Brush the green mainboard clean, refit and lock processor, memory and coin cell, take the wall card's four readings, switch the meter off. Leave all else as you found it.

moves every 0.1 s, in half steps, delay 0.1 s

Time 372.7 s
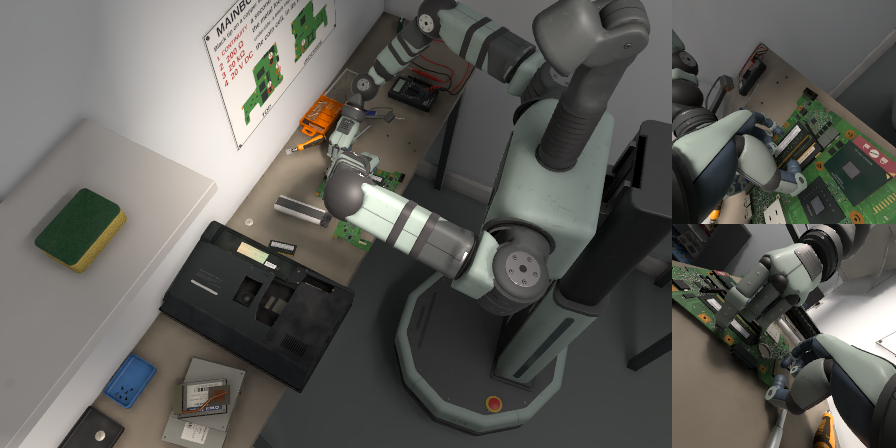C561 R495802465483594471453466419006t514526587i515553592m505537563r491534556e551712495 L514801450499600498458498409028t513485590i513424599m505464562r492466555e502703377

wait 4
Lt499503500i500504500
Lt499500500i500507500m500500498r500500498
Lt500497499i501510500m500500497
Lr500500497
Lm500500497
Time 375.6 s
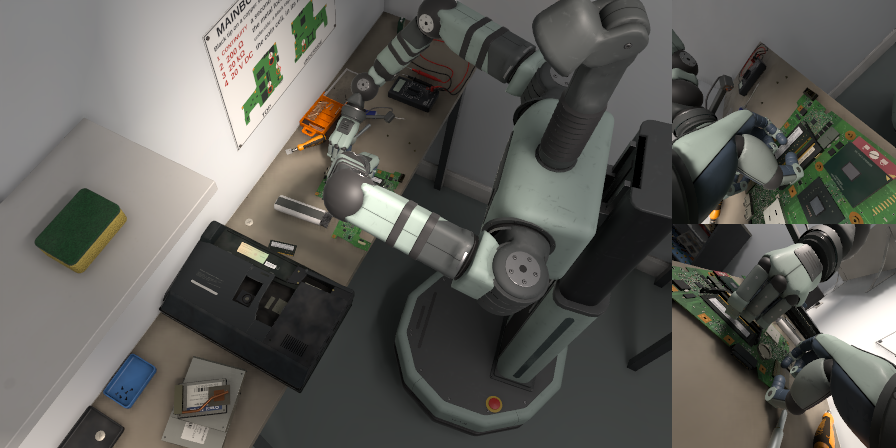C561 R495802465483594471453466419007t514525587i515553592m505537563r491534556e551712495 L514801450499600498458498409007t515475591i515449592m505464563r492466556e502703378

Lt500497500i501505500
Lt500497500i501505500
Lt500497500i500505500
Lt500496499
Lt500496499
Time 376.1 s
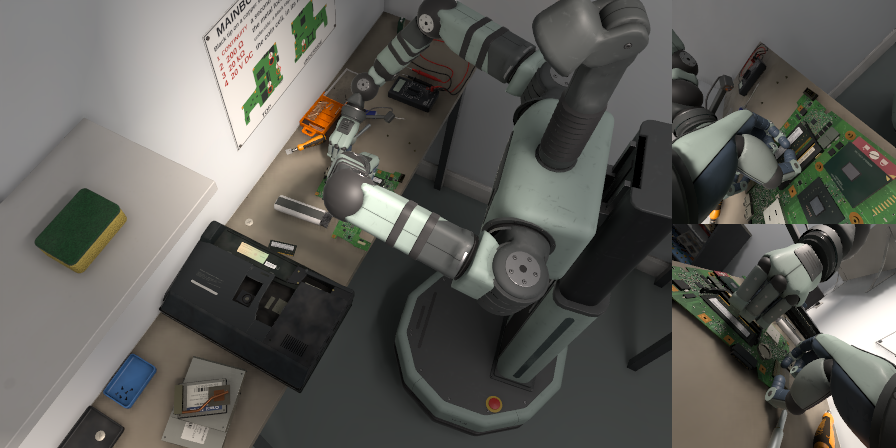C561 R495802465483594471453466419007t514525587i515553592m505537563r491534556e551712495 L514801450499600498458498409000t515471591i516456592m505464563r492466556e502703378

Lt500495499i500501499
Lt500496500
Lt500496500
Lt500501500
Lt500499498i501503498m500500499r500500499
Li501504498m500500497r500500497
Rt501497502 Lt501497498i501504498
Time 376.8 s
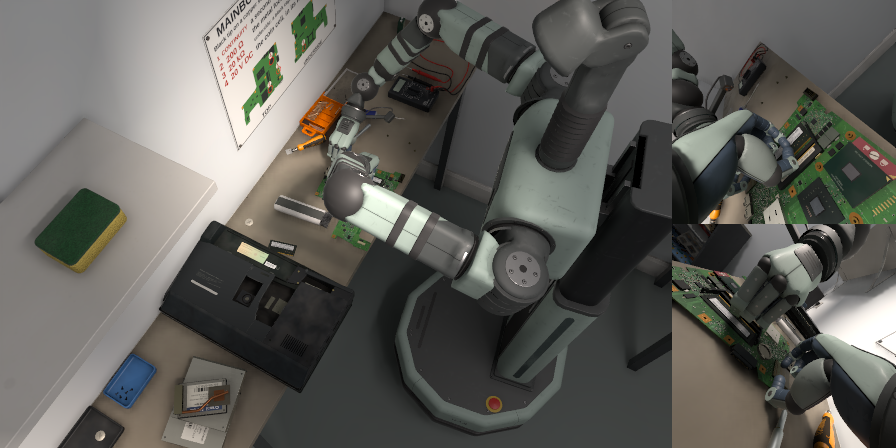C561 R495802465483594471453466419007t514525587i515553592m505537563r491534556e551712495 L514801450499600498458498409000t515467590i516457592m505464562r492466555e502703378

Lt500498500i500502499m500500497
Li500502499m500500498r500500498
Lm500500498r500499498
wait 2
Lt500500501i500499500
Lt499512505i498487505m500500502r500501502
Lt499522507i497472507m500500504r500501504
